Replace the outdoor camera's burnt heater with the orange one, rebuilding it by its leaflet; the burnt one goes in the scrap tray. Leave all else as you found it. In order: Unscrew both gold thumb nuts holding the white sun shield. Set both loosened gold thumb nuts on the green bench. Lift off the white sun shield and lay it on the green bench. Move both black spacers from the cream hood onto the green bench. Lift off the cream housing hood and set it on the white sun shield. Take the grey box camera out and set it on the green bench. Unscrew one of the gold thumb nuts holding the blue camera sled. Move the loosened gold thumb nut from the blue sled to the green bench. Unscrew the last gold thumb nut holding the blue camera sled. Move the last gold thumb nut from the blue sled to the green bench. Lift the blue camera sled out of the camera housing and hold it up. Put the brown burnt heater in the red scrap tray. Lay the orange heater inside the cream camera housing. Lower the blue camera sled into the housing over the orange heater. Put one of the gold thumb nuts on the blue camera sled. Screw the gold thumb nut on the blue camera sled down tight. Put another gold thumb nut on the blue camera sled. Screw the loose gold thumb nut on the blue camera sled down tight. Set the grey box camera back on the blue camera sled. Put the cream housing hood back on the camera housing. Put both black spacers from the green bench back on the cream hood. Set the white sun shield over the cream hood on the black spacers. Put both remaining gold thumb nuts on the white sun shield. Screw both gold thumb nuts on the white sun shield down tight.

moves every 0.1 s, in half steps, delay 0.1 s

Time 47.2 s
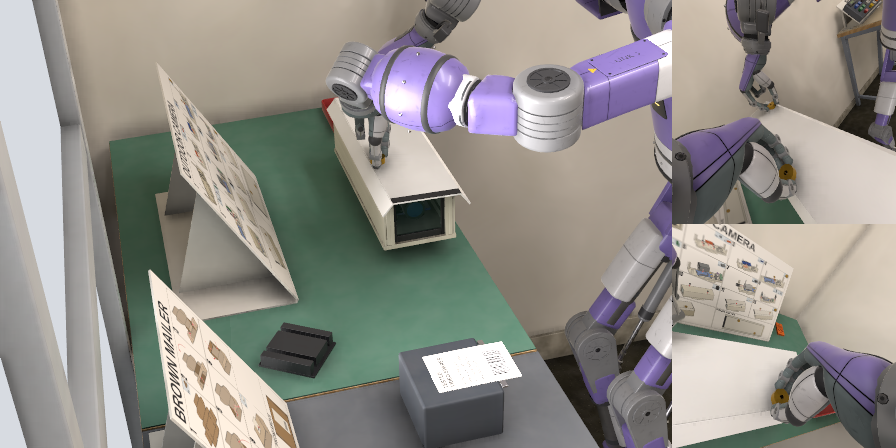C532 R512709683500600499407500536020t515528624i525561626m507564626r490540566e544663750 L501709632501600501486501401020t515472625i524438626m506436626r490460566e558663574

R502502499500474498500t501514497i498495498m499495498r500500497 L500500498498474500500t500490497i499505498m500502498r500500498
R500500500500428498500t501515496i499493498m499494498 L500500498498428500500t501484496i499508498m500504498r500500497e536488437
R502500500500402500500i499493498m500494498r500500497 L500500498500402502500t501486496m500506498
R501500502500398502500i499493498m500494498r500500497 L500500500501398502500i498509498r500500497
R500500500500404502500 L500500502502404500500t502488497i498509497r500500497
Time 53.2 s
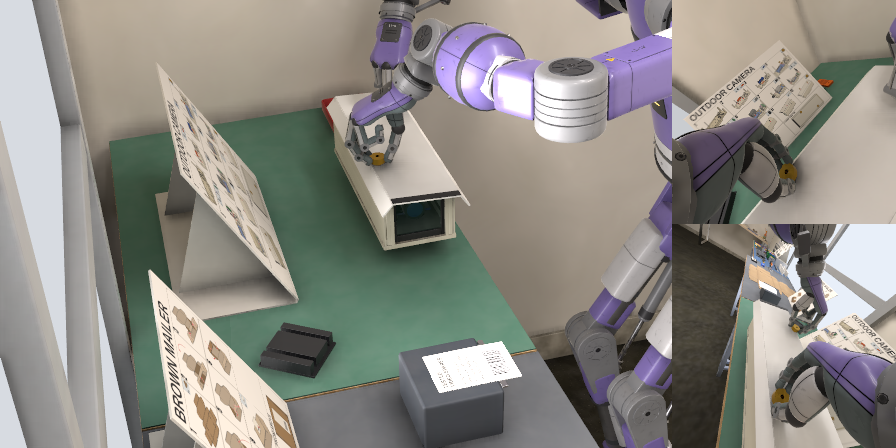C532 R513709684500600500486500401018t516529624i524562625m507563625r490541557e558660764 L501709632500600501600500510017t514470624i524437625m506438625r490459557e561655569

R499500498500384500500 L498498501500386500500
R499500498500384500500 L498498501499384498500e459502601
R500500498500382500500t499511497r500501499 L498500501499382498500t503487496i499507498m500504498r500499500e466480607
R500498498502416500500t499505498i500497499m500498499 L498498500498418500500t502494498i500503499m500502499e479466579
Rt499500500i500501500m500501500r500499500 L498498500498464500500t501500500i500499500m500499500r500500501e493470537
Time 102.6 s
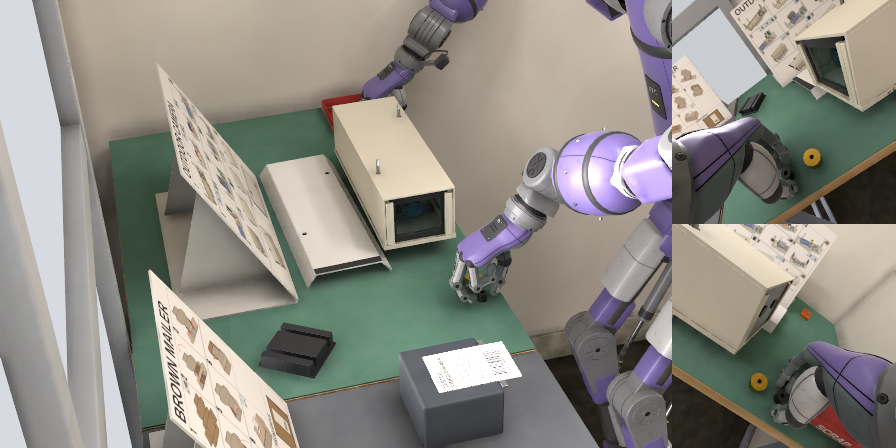C532 R507746727500600500403500478025t515527624i524567626m507567625r490540565e580661776 L539746585500600500598500522024t515473625i524434625m506434625r490459563e601663535

hold
hold
Lr500500501
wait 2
R500476498t500494500i500505500m500505500 L500478502
R497452495498500500500t500489500i500510500m500511500 L497456505502498500500t500502500i500498500m500498500
R489436487484504496500t500487500i500512500m500513500 L485442513512496503500t500508500i500492500m500492500
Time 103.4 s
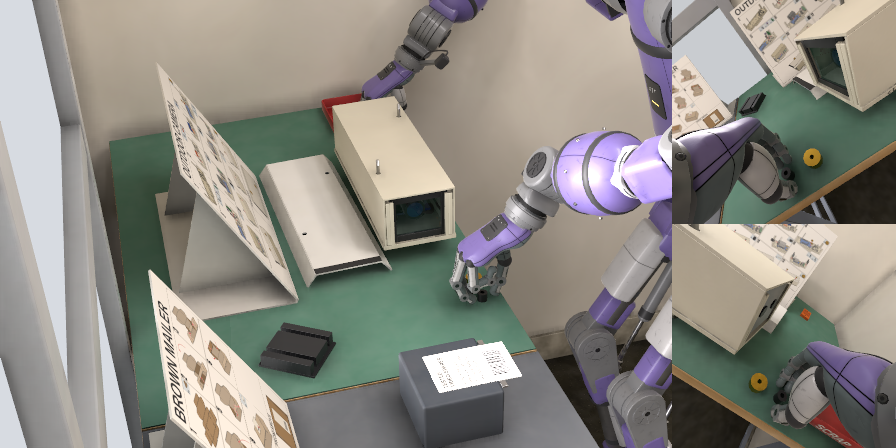C532 R507743726500600500402500478030t515524624i524570626m507569626r490540566e581660776 L539743586500600500598500522025t515473625i524434625m507433626r490459566e602661535

R481438477473508492500 L474444525523492506500t500513500i500487500m500487500
R472438471465510492500 L464446532530490505500i500489500e498480500
R471444466465512492500 L461448536532490505500e491482504
R470446464467510492500 L458450537529492507500e489486504
R470452462473508492500 L462458538525492506500i500499500e485492505
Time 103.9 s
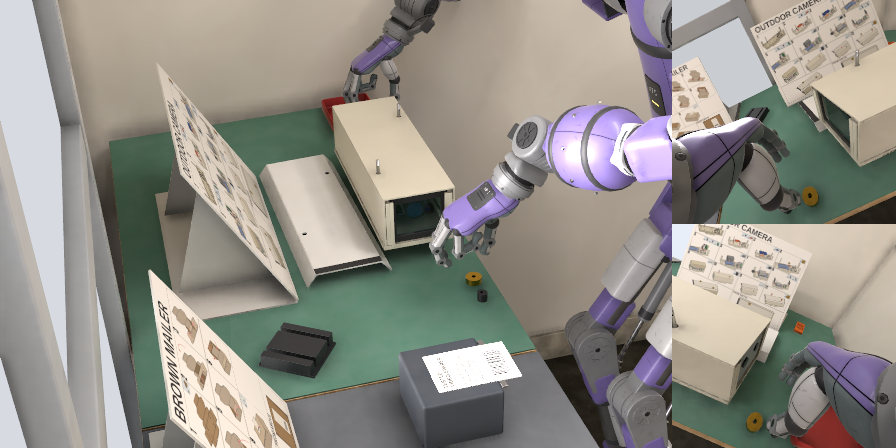C532 R501728719505597475401502485052t515513624i524580626m507581626r490540566e581658776 L531729594495597522596498529051t515486625i524420625m507420626r490459566e602657535

R470456460477508494500 L462462540523492506500e475494510
R474464463481506495500 L460466538519494505500
R483478477486504497500 L463470536516496504500
R494492492 L467476533514496503500
L480486522
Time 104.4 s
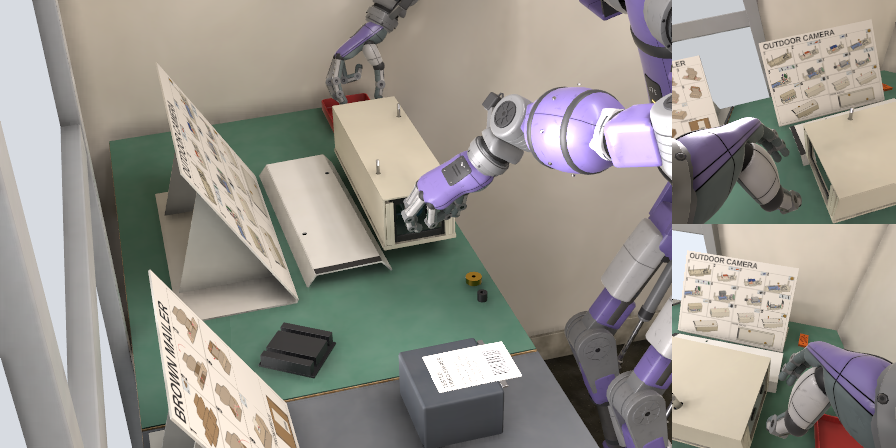C532 R495719710508591458401504490052t515513624i524580626m507581626r490540566e576659774 L520719605489591539594496534052t515487625i524420625m507420626r490459566e595656538

hold
hold
hold
hold
hold
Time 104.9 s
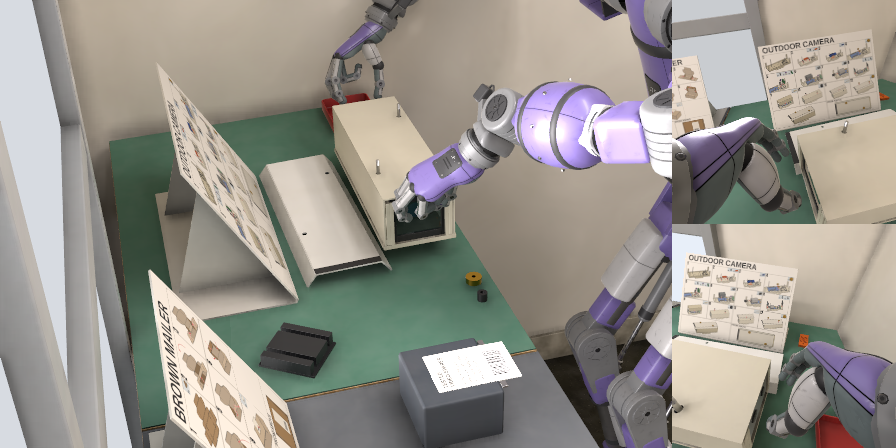C532 R495719710508591459401504490052t515513624i524580626m507581626r490540566e576659774 L519719606489591540594496535052t515487625i524420625m507420626r490459566e594656538

R501500494 L499500506
R501500486 L497500514
R503500480500502500500 L496498518
R502500482 L496498518502500500500
R504500484 L496500516
R503500486 L497500514
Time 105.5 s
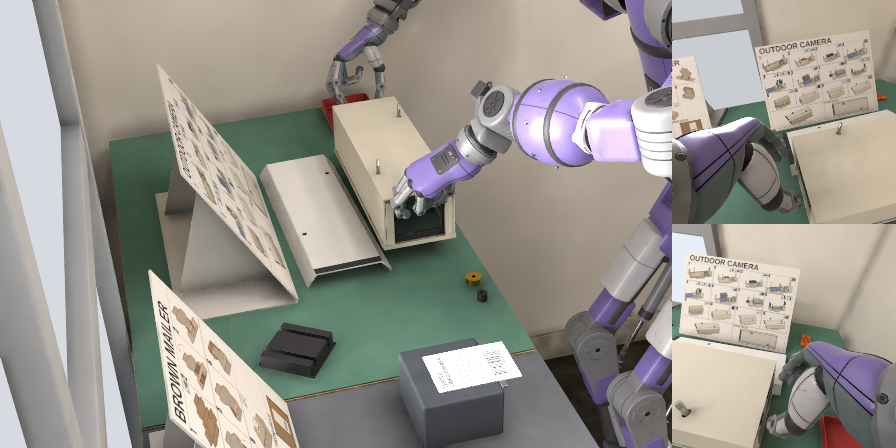C532 R496719706508591458401504491052t515513624i524580626m507581626r490540566e575659774 L518719609489591541594496535052t515487625i524420625m507420626r490459566e591656540

R503500488 L497500512
R502500490 L498500510
R502500490 L498500510
R503500488 L498498510
R502496490 L500494510500500500500t502501500
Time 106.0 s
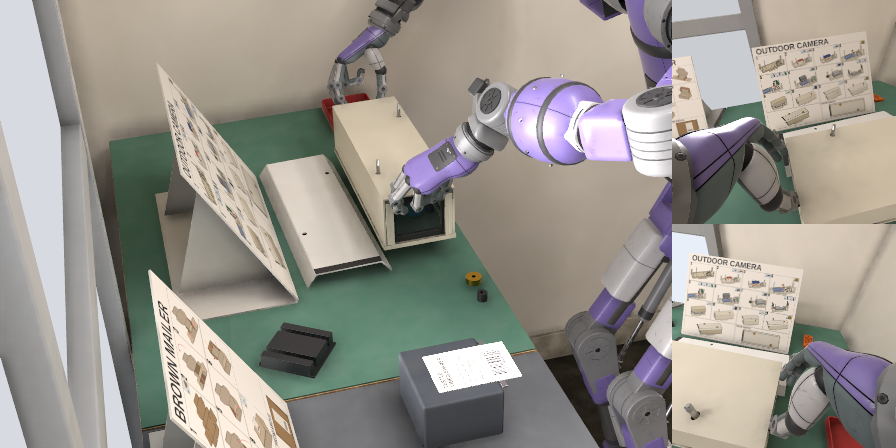C532 R496719704508591459400504491052t513514624i523580626m507581626r490540566e574660773 L517719612489591541594496535051t513486624i523420625m507420626r490459566e589657541

R502488492t503500501 L500488508t503501500e495488503
R501476494t505499501 L501476506t505501500e498480501
R501464494 L501464506i502500500
R502458492t506499500i502500500 L501458506t506501500i502500500
R502450492t507499500 L499450506t507501500
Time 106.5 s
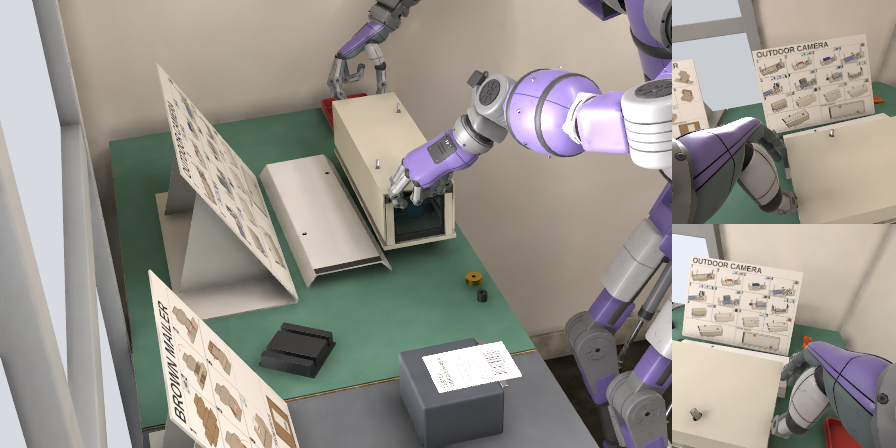C532 R496713704508591459400504491052t511514625i523580626m507581626r490540566e575659774 L517713612489591540593496535051t512486624i523419625m507420626r490459566e589653541

R502438492t508499500 L499440506i502501500
R501426494t508499500 L501426506t508501501
R500418492t508499500i502500500 L501418506t508502501i503500500e508452502
R502418492t509499500i502500499 L500418508t508502501
R502422492t509498500 L500422508t508501500i502500500
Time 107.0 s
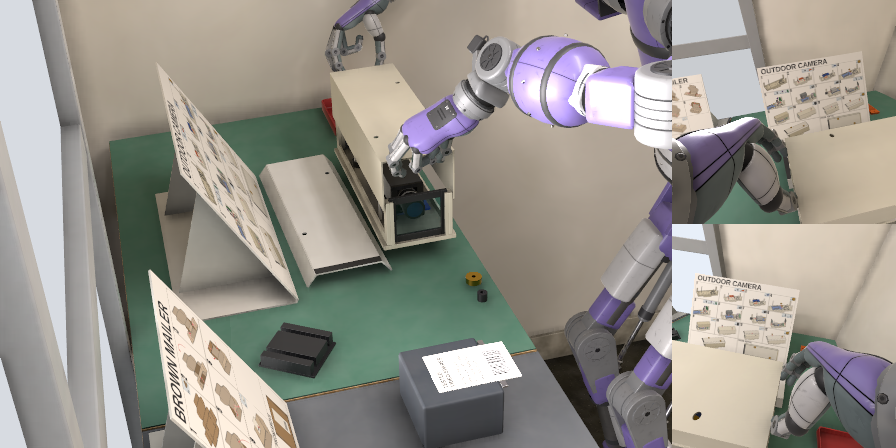C532 R496695704507591459400504491052t513514624i523581625m507581626r490540566e575656774 L517696612488591540593496535052t513487624i524420625m507420626r490459566e591643540

R502436492 L500434508t509501500
R502458492t510498500i502500500 L500456508
Lt509502500
hold
Rt510498501i502500501 Lt509502500
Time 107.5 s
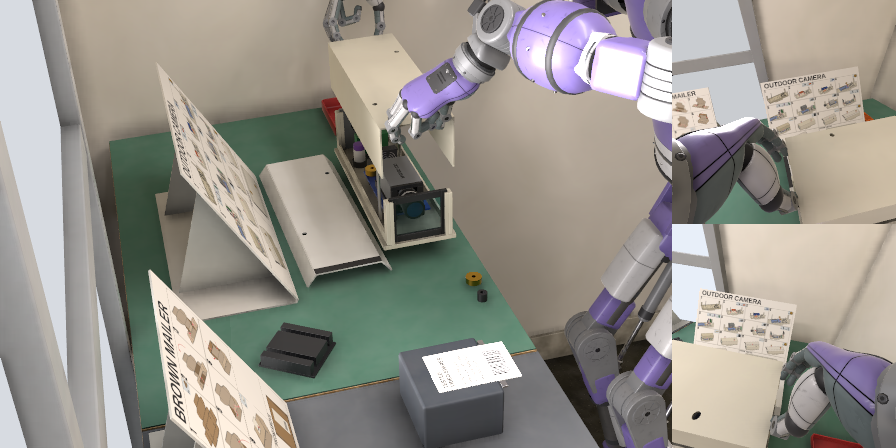C532 R496687704508591459400504491052t514513624i524580625m507581626r490540566e575655774 L517687612489591540594496535052t514487624i524420625m507420626r490459566e592640541

R502496490
Rt510499501 Lt510502501
Rt511499500
Rt511499500
R498496489i501499500 L494496507i501501500
R475496486e470494487 L472496504t511501500
R445496479500498498500e445494473 L447498498502500499500
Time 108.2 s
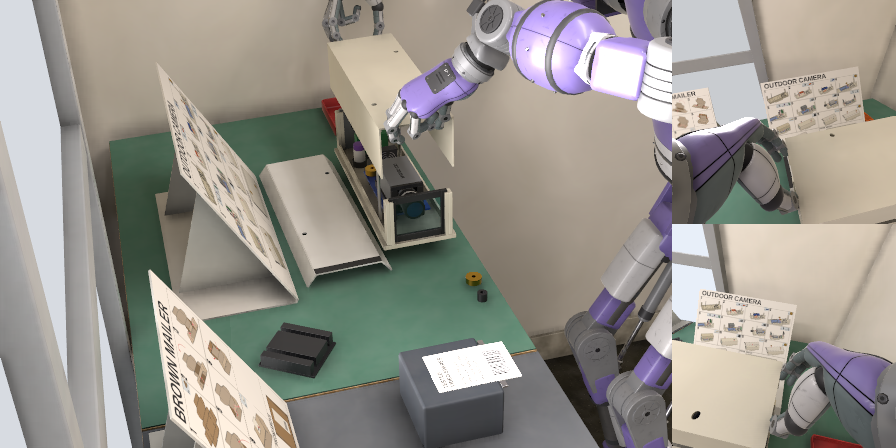C532 R493687704508591459401504491052t514513624i524580626m507581626r490540566e573655773 L514687611489591540594496535052t514487625i524420625m507420626r490459566e592640541

R416496472501498496500t511498500e422494457 L421498494503498497500
R401500468499498494500 L406498490503496495500
R392498468499498494500 L400496489501496494500i501500500
R392500468501498494500i501500500 L402498489503498495500
R397506467501498496500i501500500 L404506489503498497500e444506546
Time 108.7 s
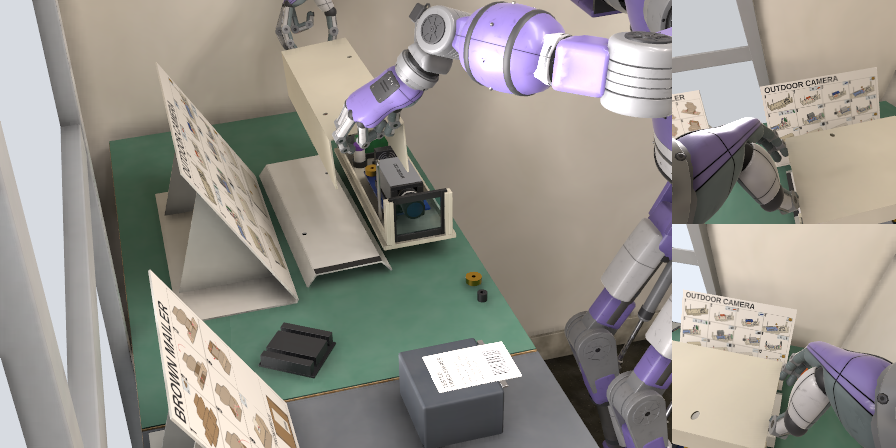C532 R470687699514591460401510489052t515513624i524580626m507581626r490540566e551655758 L493687607493591541592490537052t515487625i524420625m507420626r490459566e580641549

R405520467501498494500i500500499 L410520491503496497500e443510550
R430548473501498494500i499500500e443508427 L433546496503496495500i501500500
R458572480502500492500t511499501 L458572502504498493500
R480586487502502492500 L480586506504500493500
R491586487502502492500i501500500 L488586507502500492500t510502499
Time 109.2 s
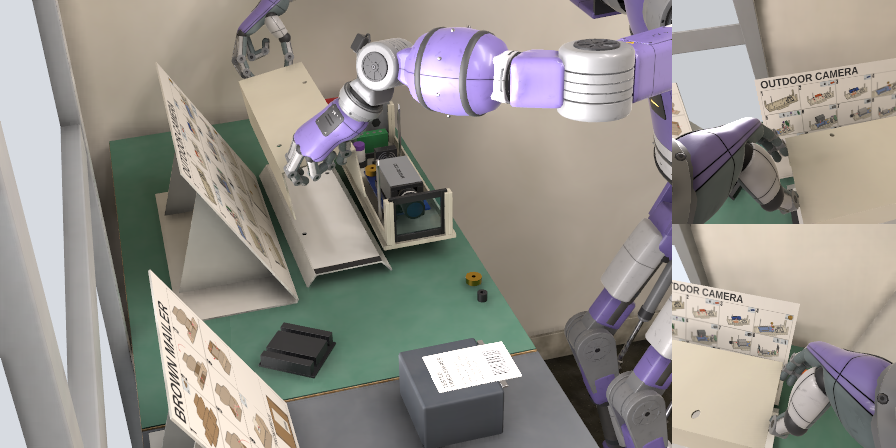C532 R454704695522590463403519488052t515513625i523580626m507581626r490540566e538659742 L479704603500590543591482538052t515486625i524419625m507420626r490459566e569648557

R495582488502500492500t511499500 L490582508502500492500
R495578488502500492500 L492578508504500493500e483536521
R496562489 L494560509
R499548487 L498546510
R501538488i501499500 L500540510t509502501
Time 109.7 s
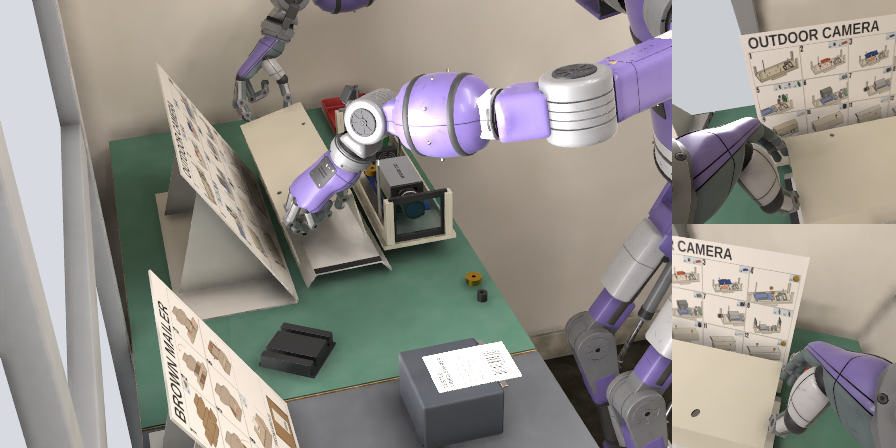C532 R453720695526590464403523488052t515514625i523581625m507581626r490540566e536666736 L478720603504589544590477537052t516486623i524419625m507420626r490459566e566657561

R500534490 L500534510
R500526490 L500526510
R500516490t510498499 L497514512
R500508490 L497508512
R500506490 L500506510
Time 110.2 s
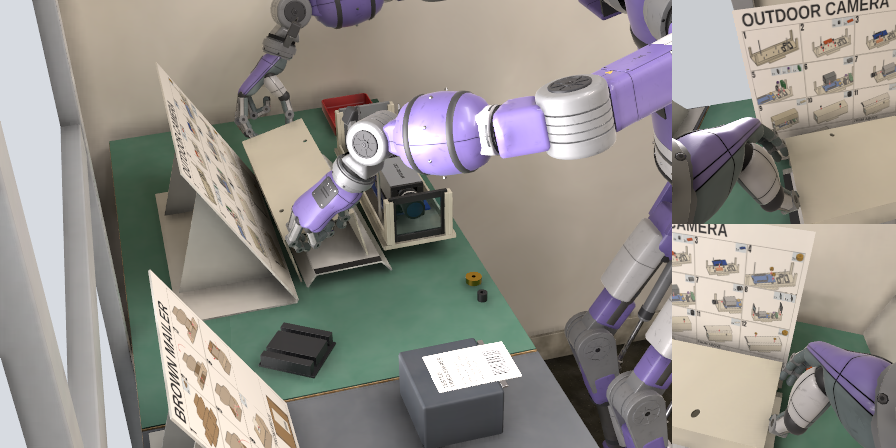C532 R453727695526590464403523488052t516513624i524580625m507581626r490540566e536670735 L478727603504589544590477537052t516487624i524420625m507420626r490459566e566661562

L500504510t508502500i500501500
hold
hold
hold
R500500492t509497501i500503500m499502500 L499498506500498500500t508503500i500497500m500497499
R499500494t509496501i500505500m499503500 L499498504t508504500i500495500m500496499
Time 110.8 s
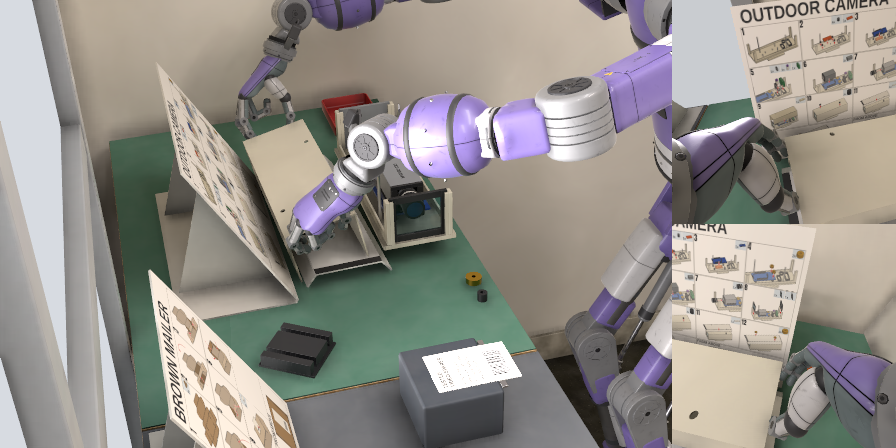C532 R453727695526590464403523488054t516512624i524580625m507581626r490540566e536670734 L478728603504589545590478537054t516488624i524420625m507419626r490459566e566662562

R498500500t509496501i500505500 L499498498t508504501m500497500
R496496507t504502500i500497500m500496500 L500494490t508504500i500497500m500498500
R494486517t499510500i500489500m500490500 L505484481500500500500t507509500i500494500m500494500
R492468525503502503500t497511500i500488500m500488500 L506466475498500501500i500495500
R497438520511502507500t497511500i500495500m500494500e506460526 L504436482491504502500t502507500e507458487
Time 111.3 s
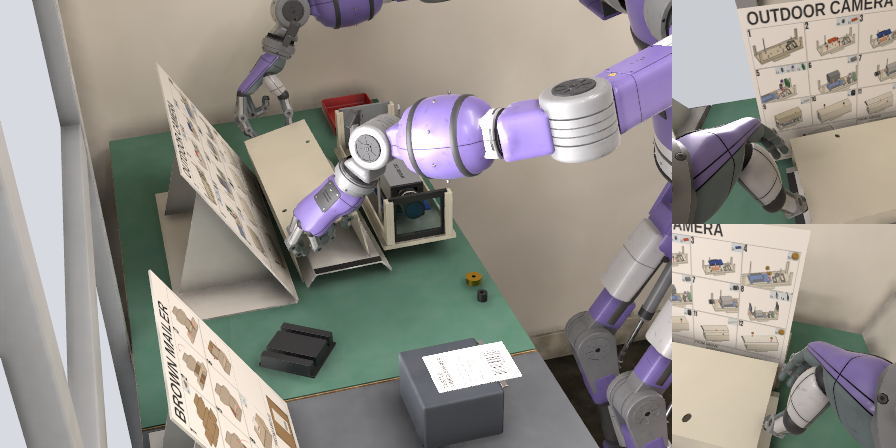C532 R452723699525590465403522489040t516518625i524573626m506573626r490540566e536669735 L479723599503590544590479537072t523498625i524411625m507411625r490459566e568660559

R502412509516502510500t498504500i500496500m500496500e510446535 L505410497485506503500t495500500e503440495
R518400504520502513500t499503500e519442548 L515398522479508503500t493497500e502430500
R536410504522502513500t500503499i499496500m500497499e530450556 L533408545477510503500t494496500e505436503
R571442503522500513500t500502500i500499500m500500499e548464573 L551440572477512503500e502444509
R601478497518500512500 L563474589479510503500e496456516
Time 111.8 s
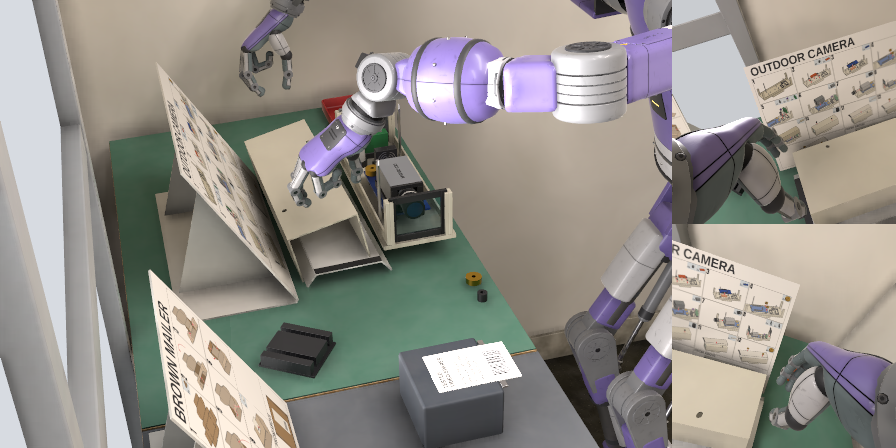C532 R462704701513598482401512493032t515524625i524570626m506570625r490540566e543656748 L486703609503597526594488532070t516496625i524411625m507411625r490459566e569645559

R621498494518500512500 L571494601481510504500e488464526
R620500489516500510500 L571498599481510504500t499500500
R618500487516500510500 L571500599481510504500
R616502486517500508500 L570504597481508502500
R599502491515500508500 L565516591481508502500e465484568
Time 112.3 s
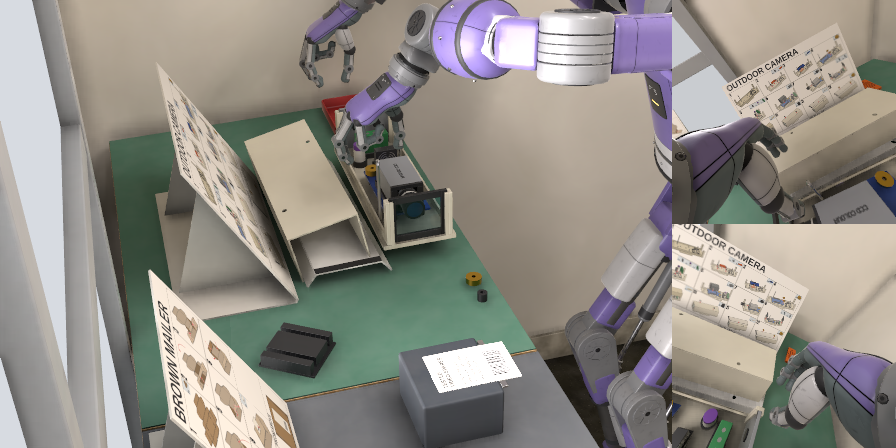C532 R489704699503600495400502495032t515523625i524571626m506571625r490540566e558655764 L503703631501599510596496527070t515496625i524411625m507411625r490459566e563637569

R576502493511500505500 L557532581483508502500e467490568
R542502496506500501500 L534550549487506501500
L512556519494504501500
L502542500
L499514498
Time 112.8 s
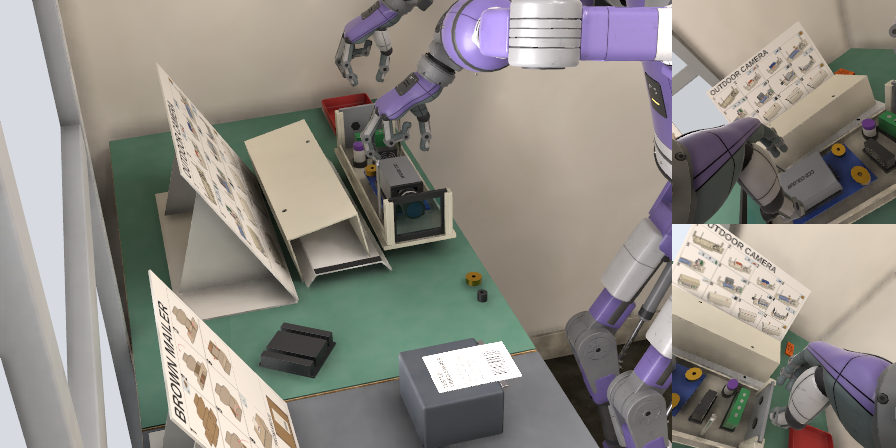C532 R499704699500600500400500495032t515523625i524571626m506571625r490540566e561655766 L511714642500600500597500523070t515496625i524411625m507411625r490459566e557640580

hold
hold
L500500500
hold
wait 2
L500518500498502500500
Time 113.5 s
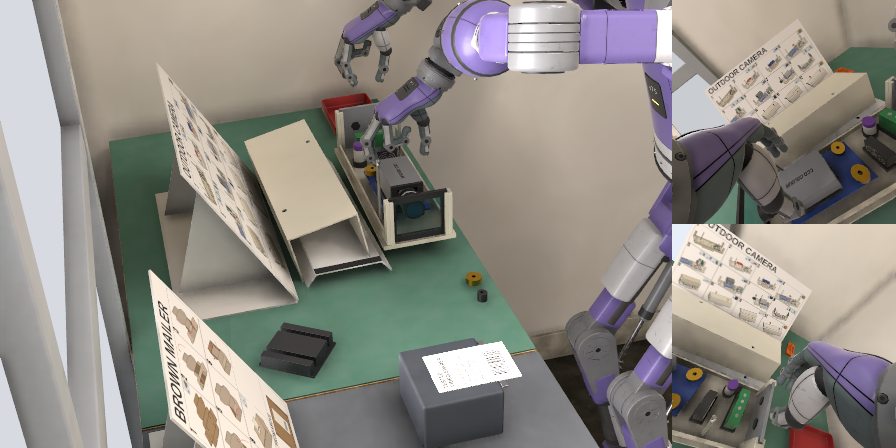C532 R499704698500600500400500495032t515523625i524571626m506571625r490540566e561655766 L511714642500600501597500523070t515496625i524411625m507411625r490459566e558640579

L502536500498504500500
L502550500e492524506
L500548500
L500542500
L500530500
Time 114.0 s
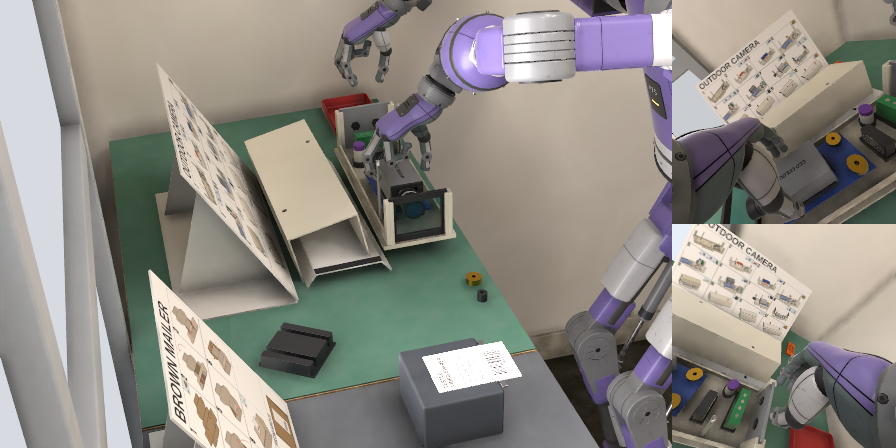C532 R499704698500600500400500495032t515523625i524571626m506571625r490540566e561655766 L511724642501600500598500521070t515496625i524411625m507411625r490459566e556646581

L500518500
hold
hold
Lt500498500i500503500m500503500
Lt500496500i500505500m500505500
Li500505500m500505500
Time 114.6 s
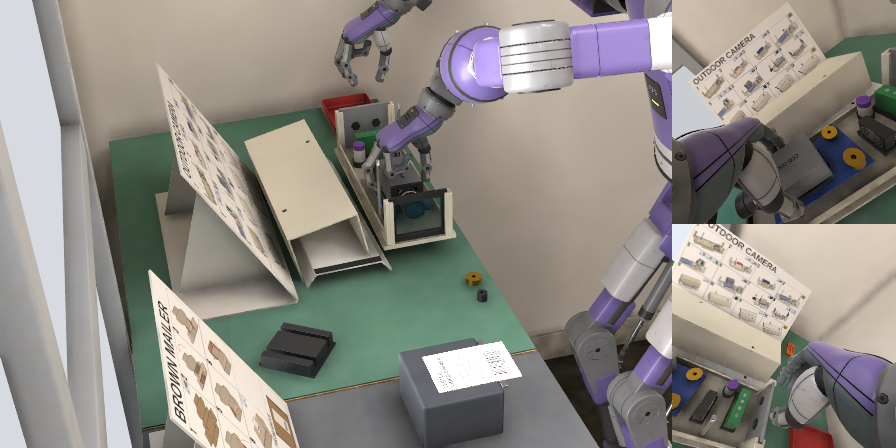C532 R499704698500600500400500495032t515523625i524571626m506571625r490540566e561655766 L511727642500600500598500521068t515495625i524412625m507412625r490459566e556648581

Lt500496500i500505500m500505500
Lt500496500i500505500m500505500
Lt500496500i500505500m500505500
Lt500496500i499500500m499500500
Lt500496500i500499500m500499500
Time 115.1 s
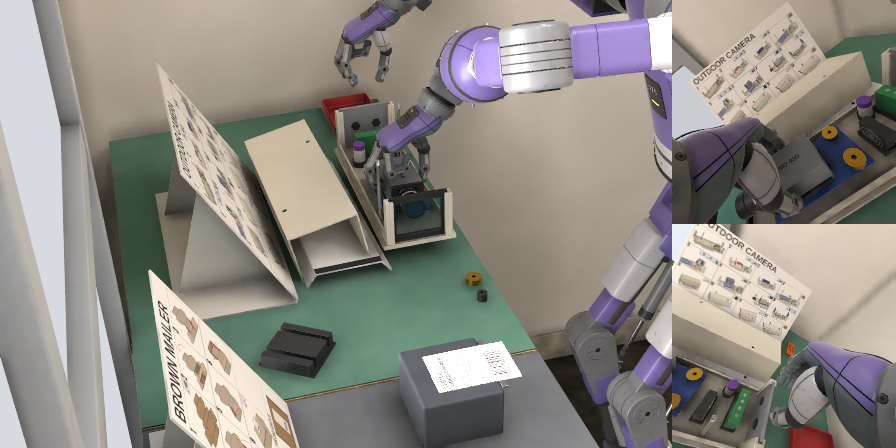C532 R499704698500600500400500495032t515523625i524571626m506571625r490540566e561655766 L511727642500600500598500521055t515489625i524419625m507419625r490459566e556648581

L502500500t500496500
Li500503500m500502500
Lt501485498i499509499m500509499r500500498
Lt502473495i499515498m499515497r500500497
Lt502470493i499516498m499515496
Lt502468492i499518498m499517496r500500497
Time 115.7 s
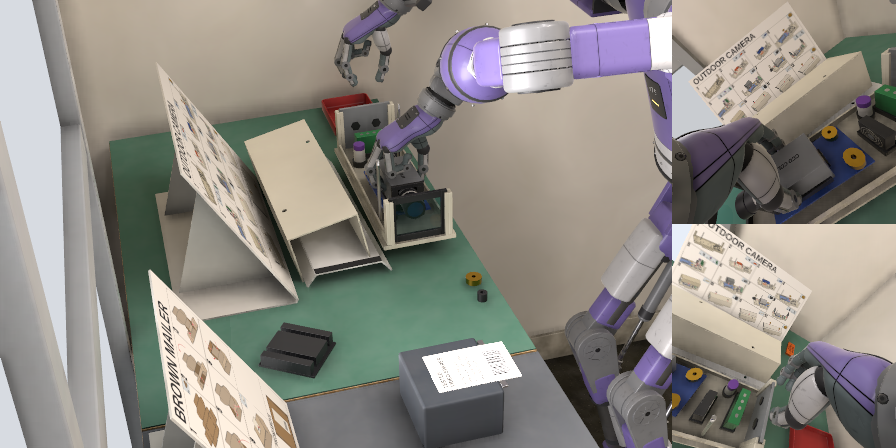C532 R499704698500600500400500495032t515523625i524571626m506571625r490540566e561655766 L511727642500600500598500521051t515485624i524420625m506420625r490459564e556648581

Lr500500497
Li499518497m500517496
Lr500500497
hold
hold
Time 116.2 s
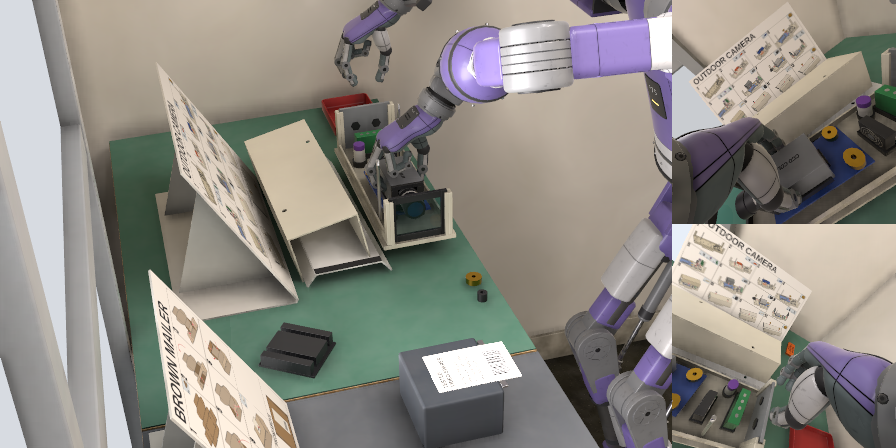C532 R499704698500600500400500495032t515523625i524571626m506571625r490540566e561655766 L511727642500600500598500521050t515485625i524420625m507420625r490459559e556648581

Lr500499497
hold
L500494500
L500490500i498517497r500499499
L500480500
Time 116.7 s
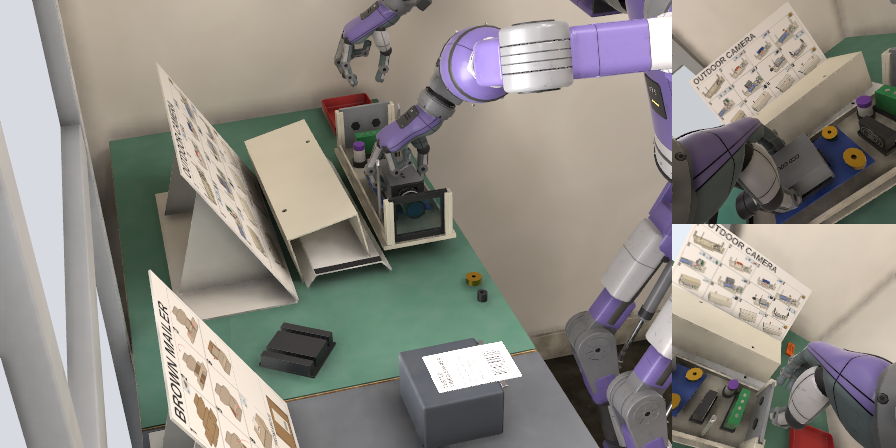C532 R499704698500600500400500495032t515523625i524571626m506571625r490540566e561655766 L511726642501600500598499521050t515485625i524420625m507420625r490458556e556647581

L500474500
L500466500
L500464500e504474499
L500474500
hold
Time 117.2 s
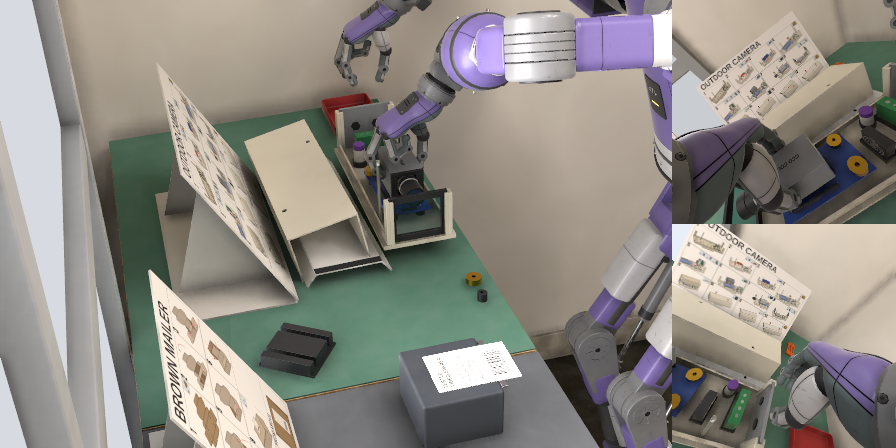C532 R499704698500600500400500495032t515523625i524571626m506571625r490540566e561656766 L511719642500600500598500521050t515485625i524420625m507420625r490458556e557643580

L500496502
hold
hold
hold
L506474499
L509450498
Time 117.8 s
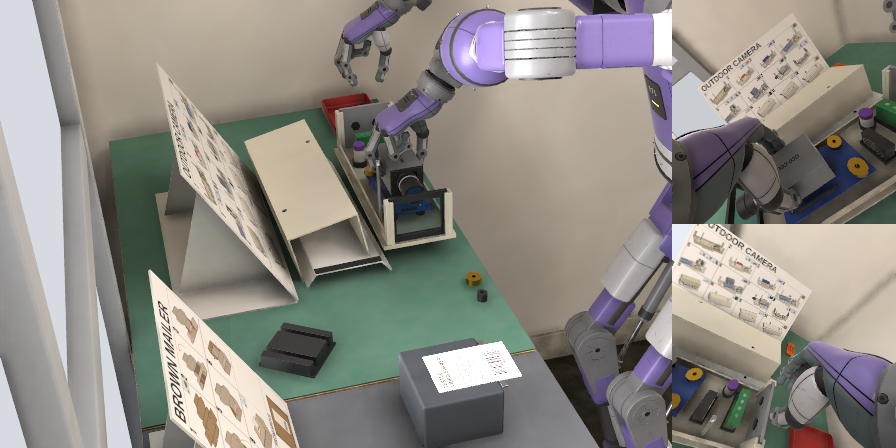C532 R499704698500600500400500495032t515523625i524571626m506571625r490540566e561656766 L511719642501600500598499521050t515485625i524420625m507420625r490458556e557642580

L510428484
R503500497 L511430463e530456462
R510502476500506500500 L513452429e544464434
R520502449500514500500 L516480399e555484416
R532504419500522500500 L519498383e563500406
